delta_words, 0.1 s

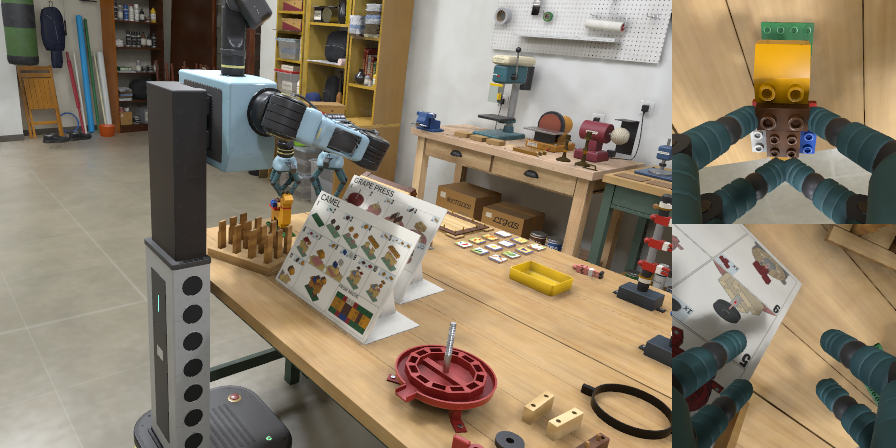R 12 500 1769, 0 100 0, -99 0 16, 45, tips 19 -31 131, 19 31 131, -19 30 130, -19 -30 131. L -149 560 1949, -2 99 12, -91 3 -41, 25, tips 19 19 129, 19 -21 131, -19 -4 126, -19 6 126. Base. Camera 1501, 2 33 94, 100 -7 0

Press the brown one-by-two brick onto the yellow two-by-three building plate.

R close 1t500500500i500500500m500500500r500500500 L down 4 tipaway 0 close 15t500474488i500542474m500525483r500474481
